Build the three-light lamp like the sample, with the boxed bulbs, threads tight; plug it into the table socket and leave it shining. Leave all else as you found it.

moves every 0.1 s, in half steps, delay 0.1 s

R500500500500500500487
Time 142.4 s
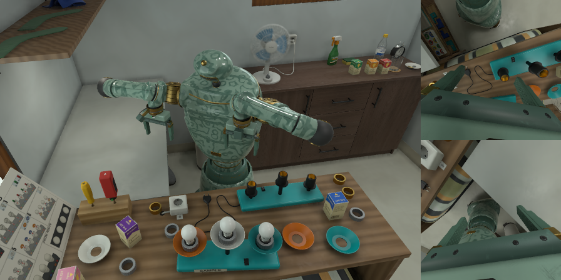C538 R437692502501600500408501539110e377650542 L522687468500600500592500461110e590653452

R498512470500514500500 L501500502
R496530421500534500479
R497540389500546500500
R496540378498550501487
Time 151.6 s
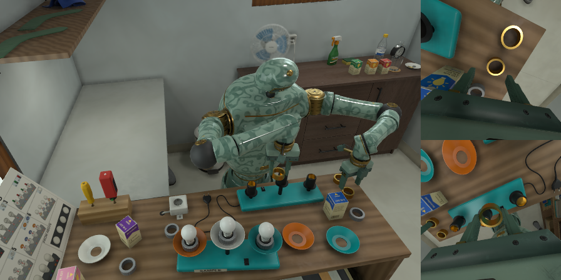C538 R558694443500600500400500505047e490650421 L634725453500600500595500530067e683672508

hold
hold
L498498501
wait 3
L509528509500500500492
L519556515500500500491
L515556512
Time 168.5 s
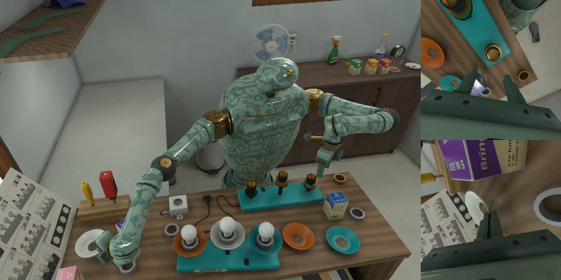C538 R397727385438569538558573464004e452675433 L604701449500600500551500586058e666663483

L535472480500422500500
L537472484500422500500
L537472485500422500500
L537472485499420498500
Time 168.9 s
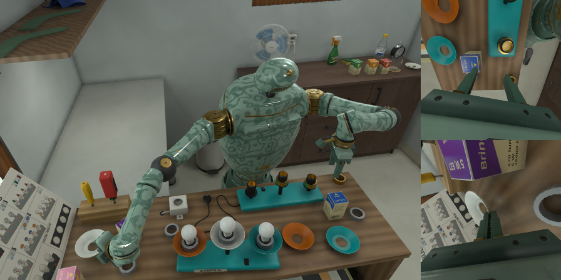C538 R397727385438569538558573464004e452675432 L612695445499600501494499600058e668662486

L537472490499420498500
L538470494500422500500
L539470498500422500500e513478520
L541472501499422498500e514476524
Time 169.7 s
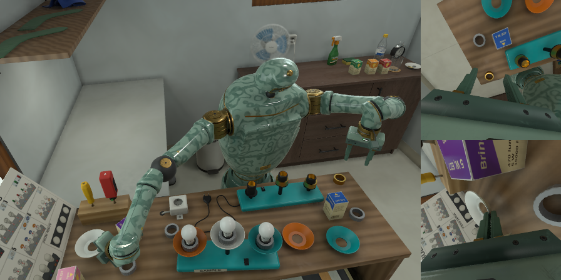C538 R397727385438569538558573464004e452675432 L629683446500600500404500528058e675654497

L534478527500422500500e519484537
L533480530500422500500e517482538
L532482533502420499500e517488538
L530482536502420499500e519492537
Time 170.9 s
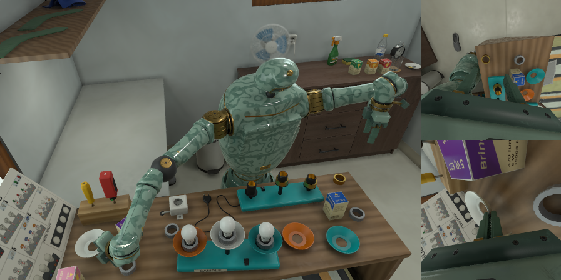C538 R397727385438569538558573464004e452675432 L647673471500600500497500400058e685649525

L512494537500438500500e506502533
L503500523504460498493e503498519
L469516496512506501500e493490472
L433532469517550503486
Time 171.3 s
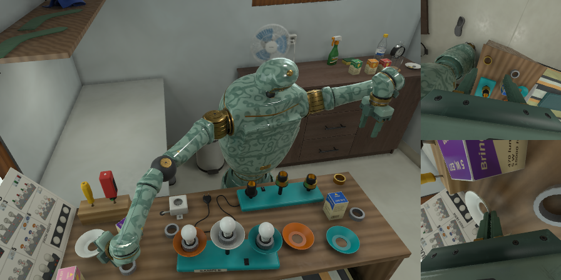C538 R398726385438569538558573464004e452675432 L646674475500600503522503403058e685648527

L418540454521568501500
L417538452521572498479
L418536454521572496500
L418536454518572495494
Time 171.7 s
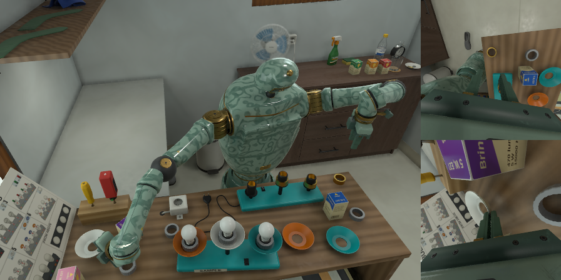C538 R397727385438569538558573464004e452675432 L628683465507598518471519406037e676644504

L419534451517572494500
L420534449517572489493
L420534449513572486500
L421534446511574486493
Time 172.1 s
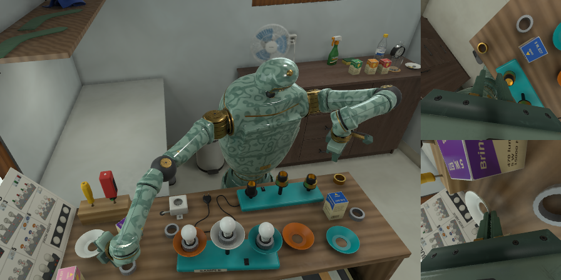C538 R397727385438569538558573464004e452675432 L610691454526594523430534437024e656639484

L420534444510574484500
L421536442507572483497
L421536442503572480500
L420536440501572479500
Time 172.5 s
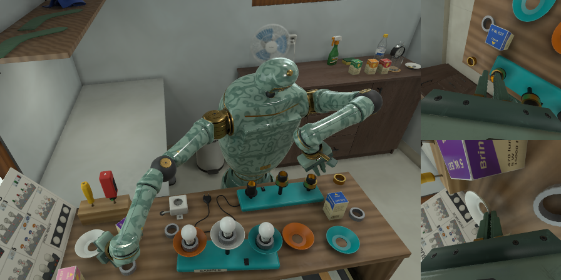C538 R397727385438569538558573464004e452675432 L593699441548587509414549484014e630636472

L419536438499574480500
L419538438496574479500
L419542438493572481500
L418546436491574482500
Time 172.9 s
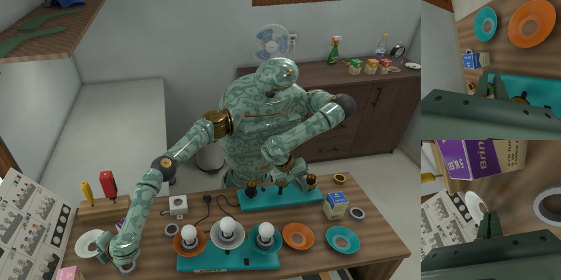C538 R397727385438569538558573464004e452675432 L575708428558579479426562528014e607639468

L422554439488574481500e446552482
L428562447487570484500e483590471
L451560465488554490500e506588472
L478550482493532495500e510558484
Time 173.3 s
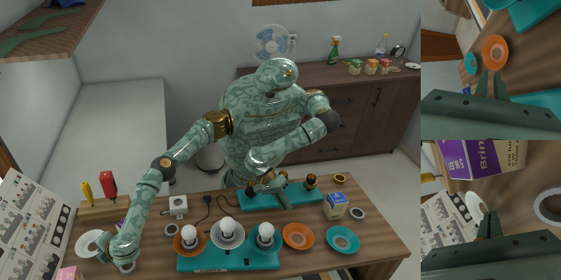C538 R397727385438569538558573464004e452675432 L561720417549570448453572552014e600654463

L490526494495516498500e505528493
L496508500
L500500500
hold
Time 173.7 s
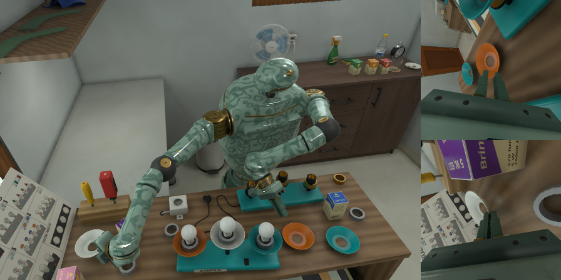C538 R397727385438569538558573464004e452675433 L560724416546568443458573553014e601658462

hold
hold
L507532492
L513562482e504554491
L516558478
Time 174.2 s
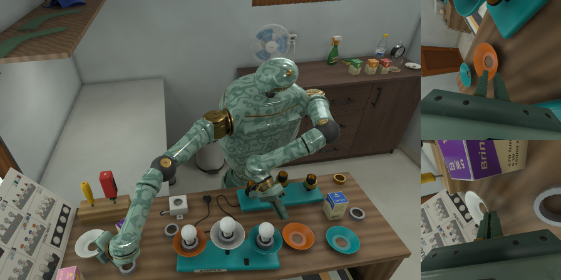C538 R397727385438569538558573464004e452675433 L561731414546568443458573553014e602664461

L515536481
L512518487
L507506492500500500500
L503502496
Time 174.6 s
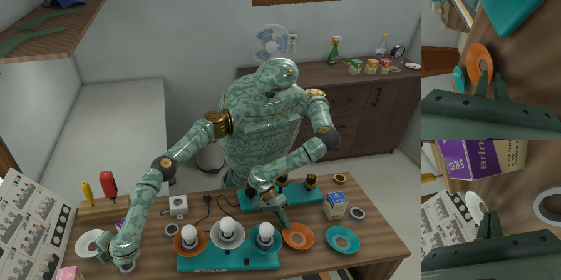C538 R397727385438569538558573464004e452675432 L564736411546568443458573553014e603668461

hold
hold
L499498503500500500495
hold
L501498502500500500497
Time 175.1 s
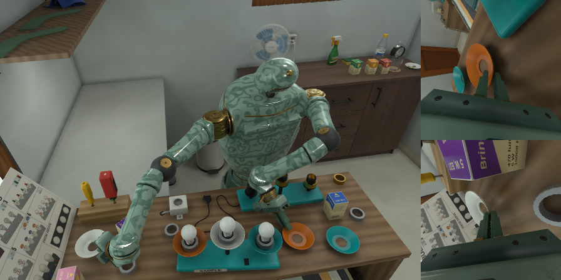C538 R397727385438569538558573464004e452675432 L564736411546568443458573553008e603668461

hold
hold
hold
R501456502 L498454501500504500497
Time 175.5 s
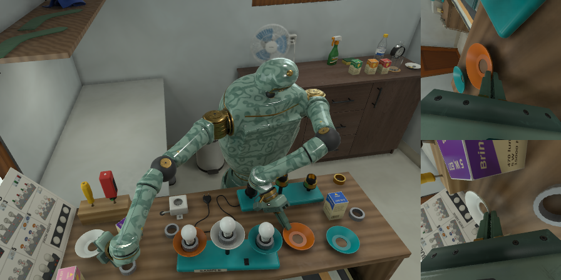C538 R397727385438569538558573464004e452675432 L564736411546568443458573554004e603668461

R501412502 L501408502500512500500
R500394504 L511386508500526500500e554406513
R500400504 L522388513500540500504e581400522
R501420502 L540396520500546500500e602402533
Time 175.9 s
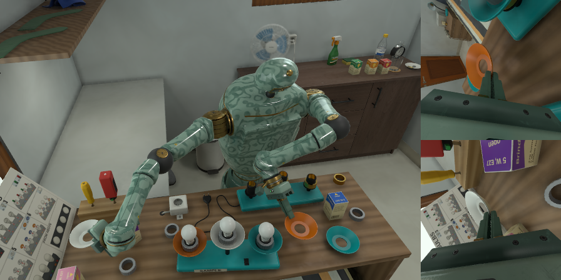C538 R397707385438569538559572464004e450665435 L566714412534568435469573561003e614650464

R500442500 L553404529501546502500e620420547
R501468502 L563412535501546502500e638448555
R499488503 L571422538500548500500e649472568
L577432541500548500500e650490583
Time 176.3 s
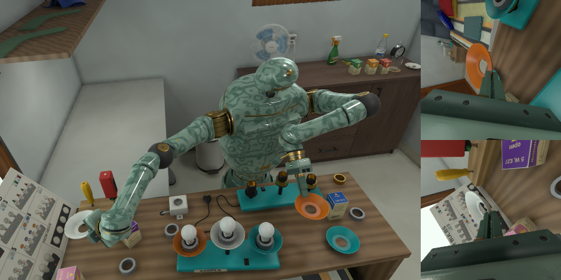C538 R397699385438569538558573464004e451661434 L579695419509568427492573568003e643637476

R500498500 L583442548500548500500
L586450550501548502500
L591458550501548502500
L594470553500548500500
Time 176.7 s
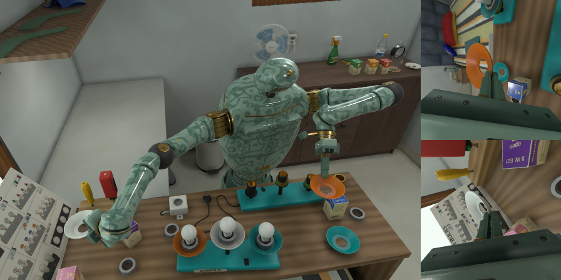C538 R397699385438569538558573464004e452662434 L598683429483568429516573566003e673643501

L595484555500548500500
L595504555501546502500
L592524552501548502500
L575556542500548500500
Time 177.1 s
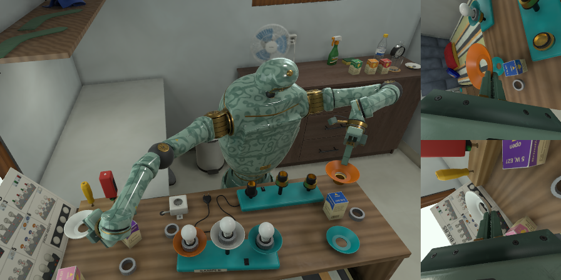C538 R397699385438569538558573464004e451662434 L619684441459568440539573556003e688658530

L555580533500544500500
L532578519501532502500
L513560509500518500500
L502534504
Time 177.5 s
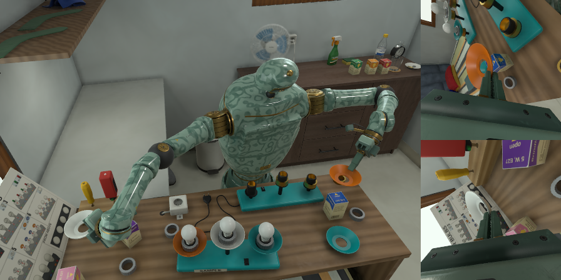C538 R398699385438569538558573464004e451662434 L626700446445568452551573545003e690667538

L500510500500502500500
hold
L501500502
hold
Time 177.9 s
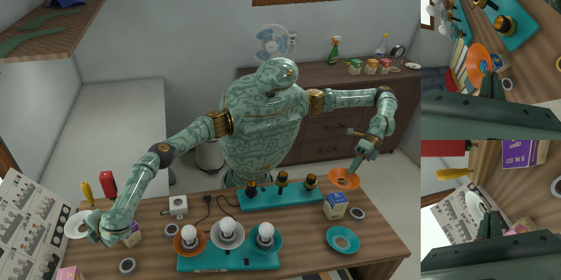C538 R397699385438569538558573464004e451662434 L626701446445568452551573545003e690668538

B498495503
B494485508
B490475513
L494496501 B487467517
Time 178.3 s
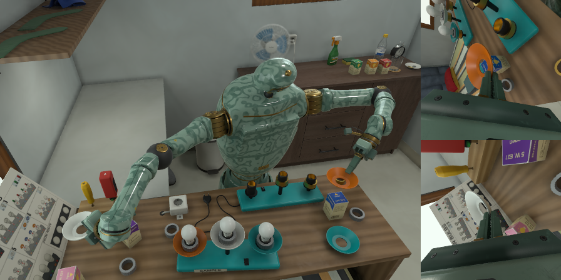C538 R395699382437568536559573466004e448662432 L622701448446568451550573546003e683668541

B485461521
B484458523
B484458523
B485461521
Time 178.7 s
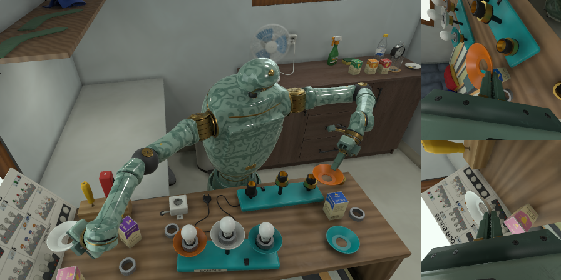C538 R387699372435569532561573469004e436662426 L609701453449568448547573549003e664668550

B487467518
B490475514
B494484509
hold
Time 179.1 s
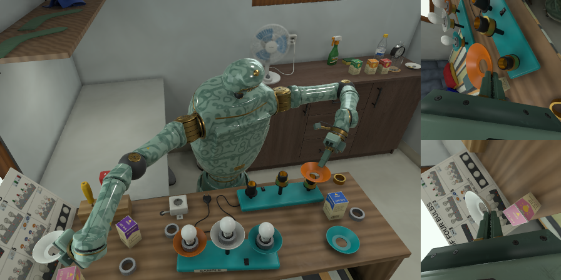C538 R382699366434569529563573472004e429662421 L601701456452568445545573551003e651668556

hold
hold
hold
hold
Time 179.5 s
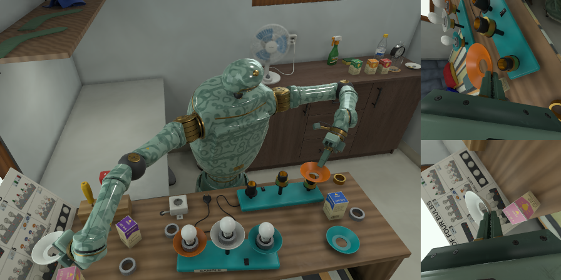C538 R382699365433569529563573472004e429662421 L601701456451568445545573551003e651668556

hold
hold
L506518526498500501500
L513538547496500502500
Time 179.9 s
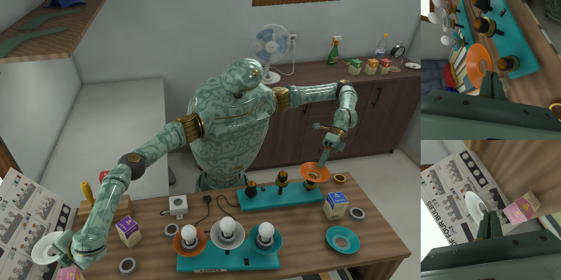C538 R382699365433569529563573472004e429662421 L601703458451568445545573551003e651669558

L513540543496500502500
L506532524
L500528509
L501526502
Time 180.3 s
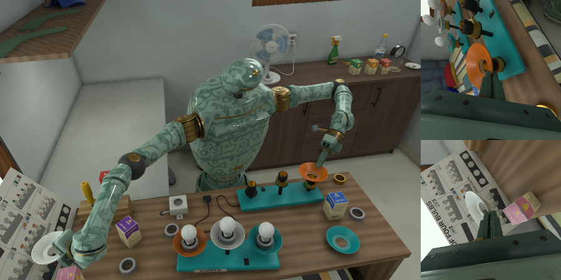C538 R382699365433569529563573472004e429662421 L603711464451567444545574550004e650672566

L501526502
L499530498
L500524500
L500516500
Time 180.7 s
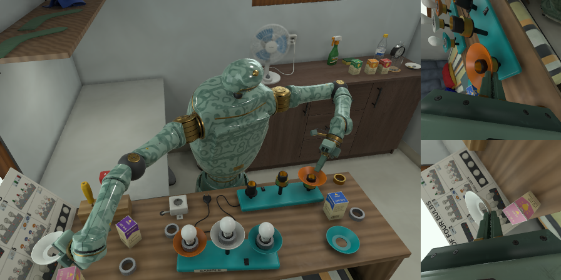C538 R382699366433569529563573472004e429662421 L603716465451567444545575549003e650673566

L500510500
hold
hold
hold
L500500500500500500500
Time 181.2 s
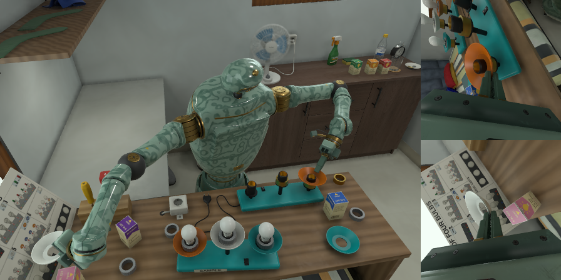C538 R382699366433569529563573472004e429662421 L603717465450566443544575549004e649673566

hold
hold
L500500500
L500500500500500500500
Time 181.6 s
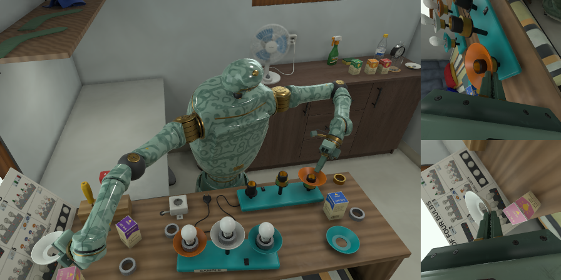C538 R382699366433569529563573472004e429662421 L603716465450565443544576548004e649673566

hold
hold
hold
L501500502500500500510
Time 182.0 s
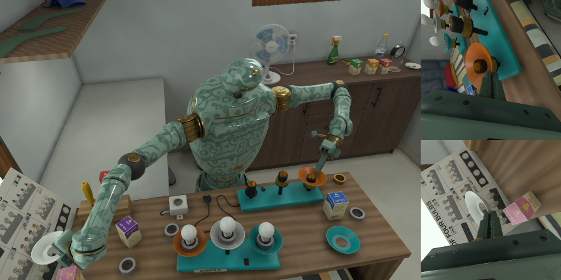C538 R382699366433569529563573472004e429662421 L603716465450565443544576548003e649673567

hold
L500498500500500500503
R521492492500486500500 L507488510503498496500
R554484479500466500500 L522470525506494495500
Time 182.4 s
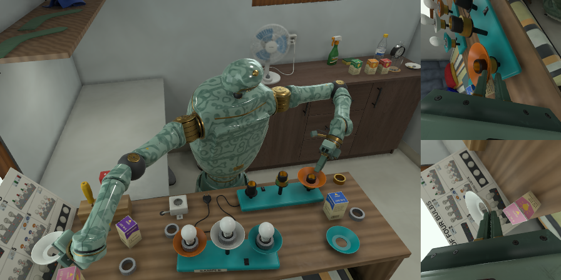C538 R384699364432569527564573475004e427661422 L604716465451566444544575549017e649673567

R577478474500454500500 L532460533506492495514
R595474470500444500500 L545462509513480491500
R612472465502434499500 L557468471522464486514
R621472465502430499500 L559480443529454483500
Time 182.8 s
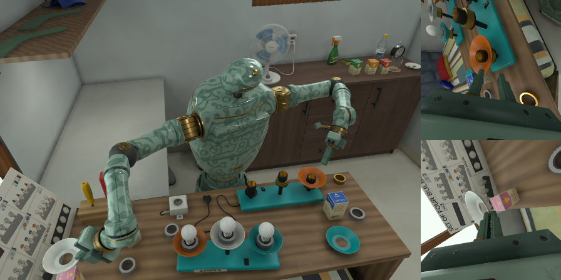C538 R405693358427568496568573503004e421654428 L614708466465575444540566563045e649671569

R625472472501430497500 L555494432532450484514
R629474479501428497500 L550502425534448487500e512462382
R630474486502428499500 L544508424533448490512
R631476494502428499500 L540514424534450492500
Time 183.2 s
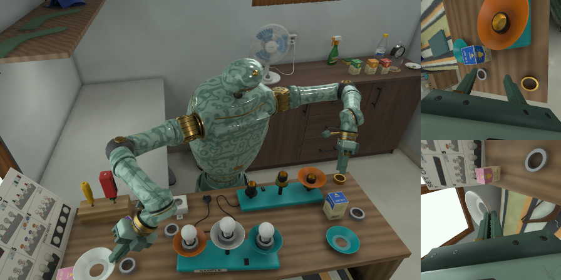C538 R433687353439568460557573538004e419652431 L625708451492590457516544588071e652664545

R635476501501428497500 L536518426536450495500
R634478508499428498500 L533522427536450500500
R634480517500428500500e501494502 L530528426535450502500
R636482525502428499500e503492501 L526540433534450505500
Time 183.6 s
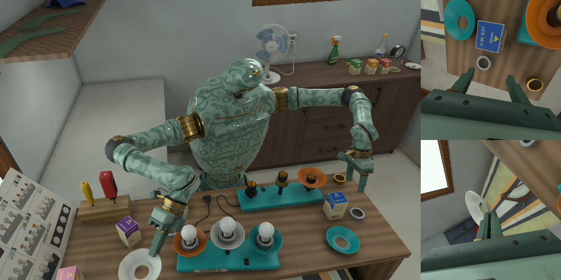C538 R462682355468568434529573562004e419651431 L633713435503598482480518596071e645659517

R635482532502428499500 L521550440531450509500
R633486540502428499500 L511552461522462509500
R631488550501426497500 L503548483513478504500
R629486560501426497500 L501532497505490502500
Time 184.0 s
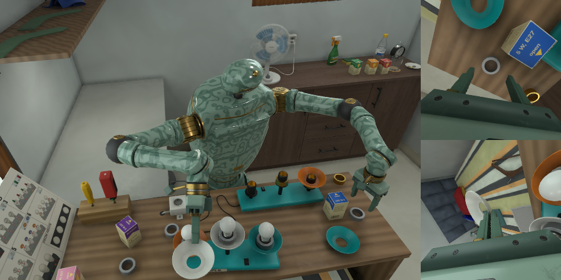C538 R491679364507569428493573568004e420651430 L636724427500600501454499589071e636663500

R626488566502428499500e512494492 L500512500
R623492570502428499500e515492490
R620494576501426497500e522496486
R616494582501426497500e523498484
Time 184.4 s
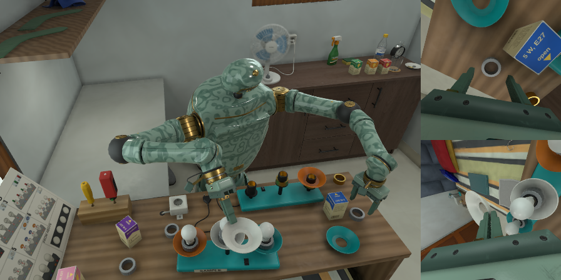C538 R517677380543569441459573555004e424649428 L636725427499600501453499588071e636664499

R612496587502428499500e534496478
R594496580502436499500e530496480
R576498569501446497500
R560498579501450497500
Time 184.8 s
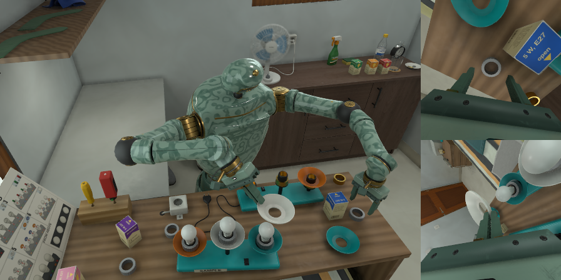C538 R537677397565569467438572531004e430648424 L636725426499600501453499588071e636663499

R553500599502446499500
R547496611502444499500
R546492613501442497500
R546494613502442499500e541492484
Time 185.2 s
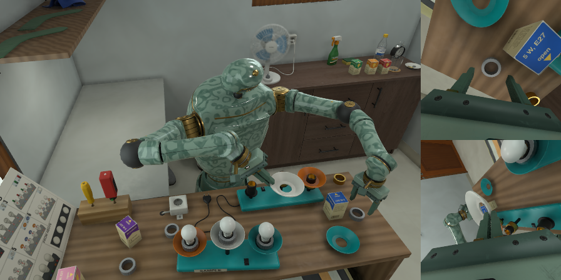C538 R548676420572569496431573503004e436648421 L636725427499600501453499588071e636663499

R546496611502442499500
R542512609502442499500
R537532600504444498500
R524544569504458498500
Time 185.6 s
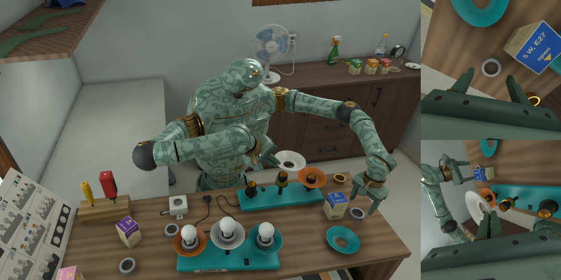C538 R556680444567569526436572475004e448649416 L636725427499600501453499588071e636664499

R511546530501474497500
R503532510501488497500
hold
hold
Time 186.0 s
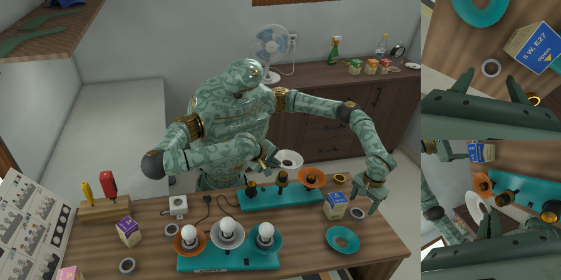C538 R558686448565568535440573468004e451654414 L636725426499600501453499588071e636664499

hold
hold
R489530496
R482556496499498498500
R485554497500498496500
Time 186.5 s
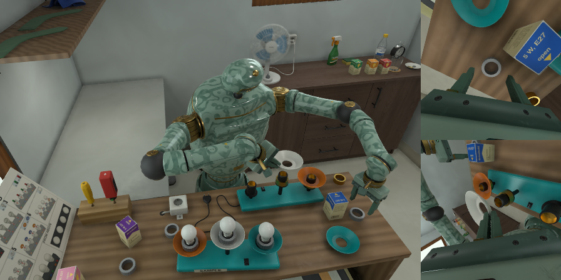C538 R556691447565568535440573468004e449657414 L636725427499600501453499588071e636664499

R492538497
R496528502
R498524501e500502500
R500524500
